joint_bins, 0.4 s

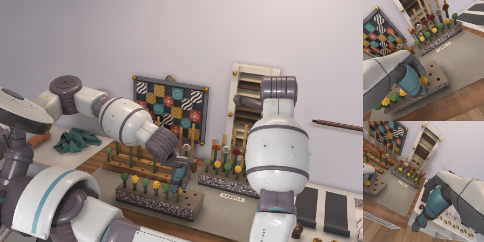R joints -32 83 115 107 95 -99 10, 488 -627 370, 0 0 -100, 100 0 0, 119, tips 21 -14 152, 30 130 154, 6 130 155. L joints 144 -8 -93 103 72 -93 110, 552 -339 125, -1 -1 -100, -100 1 1, 40, tips 19 -29 153, 30 -88 155, 6 -90 154. Torso joints 284. Base. Camera -540 -725 860, 87 31 -38, 36 -93 5

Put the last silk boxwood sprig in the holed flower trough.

128 128 128 129 128 128 129 255 128 128 128 128 128 128 128 128 128 134 136 136 130 135 125 121 84 130 129 128 131 129 128 131 130 127 129 128 128 128
